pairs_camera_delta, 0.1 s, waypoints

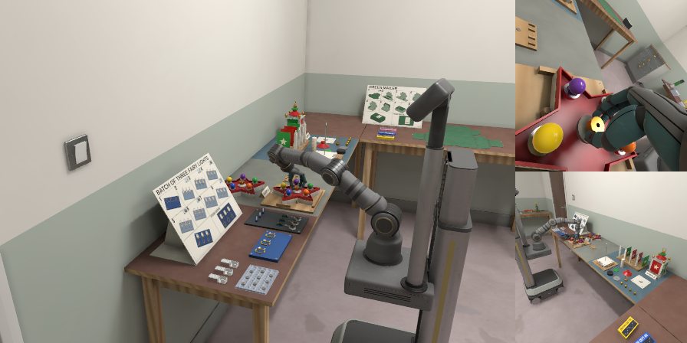R 180 73 1992, 1 93 37, 94 -14 31, 20, tips 13 24 104, 20 56 105, 5 57 105. Base. Camera 1640, -1 -93 -37

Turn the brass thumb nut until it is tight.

position x=+0 y=+0 z=-1 rotation rx=-0.4 ry=-30.5 rz=-12.0 grip=+5 thumb thumb_x=+0 thumb_y=-2 thumb_z=+0 index index_x=+0 index_y=+2 index_z=+0 middle middle_x=+0 middle_y=+3 middle_z=+0 | base forward=+0 left=+0 turn_left=+0.0
